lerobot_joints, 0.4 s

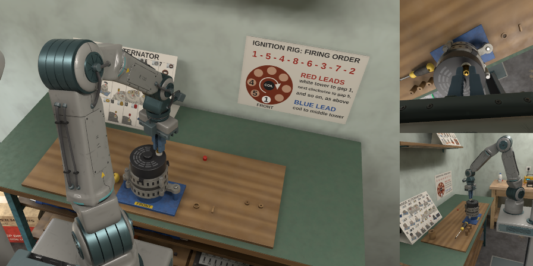R joints -47 15 -52 125 16 47 7, 436 2 215, -1 0 -100, -38 -92 0, 9. Torso joints 590. Base. Camera -416 -314 1087, 73 17 -67, 26 -96 4
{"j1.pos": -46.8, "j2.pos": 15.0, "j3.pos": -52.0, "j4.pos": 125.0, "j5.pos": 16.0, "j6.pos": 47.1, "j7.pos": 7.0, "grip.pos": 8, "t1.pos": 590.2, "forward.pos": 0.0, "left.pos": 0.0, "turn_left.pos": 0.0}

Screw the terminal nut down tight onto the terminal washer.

{"j1.pos": -56.3, "j2.pos": 19.5, "j3.pos": -64.6, "j4.pos": 124.9, "j5.pos": 23.6, "j6.pos": 48.9, "j7.pos": 51.2, "grip.pos": 0, "t1.pos": 590.4, "forward.pos": 0.0, "left.pos": 0.0, "turn_left.pos": 0.0}
